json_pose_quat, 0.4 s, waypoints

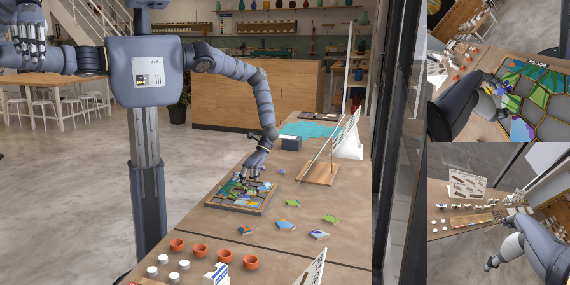R 479 -340 639, 0 0 -100, 100 0 0, 96, tips 15 -12 123, 21 106 124, 4 106 125, -13 107 122, -28 104 102. L 241 384 79, 0 0 -100, -36 93 0, 53, tips 15 -13 124, 24 -81 125, 6 -81 125, -10 -40 66, -21 -39 59. Camera 1533 -256 696, -90 33 -29, 35 94 -1
{"right": {"position": [0.479, -0.340, 0.639], "rotation": [0.000, -0.707, -0.707, 0.000], "gripper": 0.096, "thumb": [0.015, -0.012, 0.123], "index": [0.021, 0.106, 0.124], "middle": [0.004, 0.106, 0.125], "ring": [-0.013, 0.107, 0.122], "little": [-0.028, 0.104, 0.102]}, "left": {"position": [0.241, 0.384, 0.079], "rotation": [0.001, -0.180, 0.984, 0.000], "gripper": 0.053, "thumb": [0.015, -0.013, 0.124], "index": [0.024, -0.081, 0.125], "middle": [0.006, -0.081, 0.125], "ring": [-0.010, -0.040, 0.066], "little": [-0.021, -0.039, 0.059]}}

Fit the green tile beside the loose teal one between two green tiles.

{"right": {"position": [0.479, -0.340, 0.638]}, "left": {"position": [0.245, 0.385, 0.071], "rotation": [-0.002, 0.071, 0.997, 0.001], "gripper": 0.054, "thumb": [0.015, -0.012, 0.124], "index": [0.024, -0.082, 0.125], "middle": [0.006, -0.082, 0.125], "little": [-0.021, -0.039, 0.060]}}
